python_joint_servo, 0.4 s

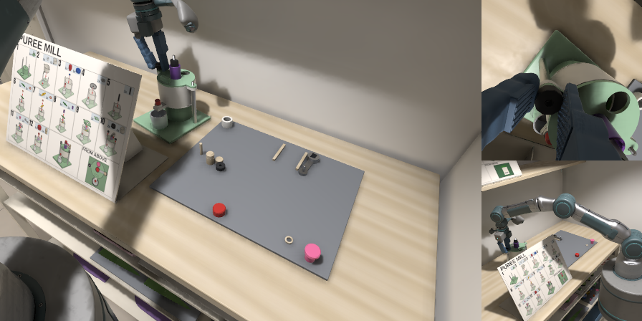R joints -28 58 50 -10 74 -167, 695 308 158, 6 -16 -99, 31 -94 17, 23. Torso joints 234. Base. Camera 113 -322 546, 64 36 -68, 54 -84 6
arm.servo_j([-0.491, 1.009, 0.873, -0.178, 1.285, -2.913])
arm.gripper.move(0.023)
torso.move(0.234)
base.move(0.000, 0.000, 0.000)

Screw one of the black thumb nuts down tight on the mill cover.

arm.servo_j([-0.485, 1.060, 0.771, -0.148, 1.400, -2.529])
arm.gripper.move(0.013)
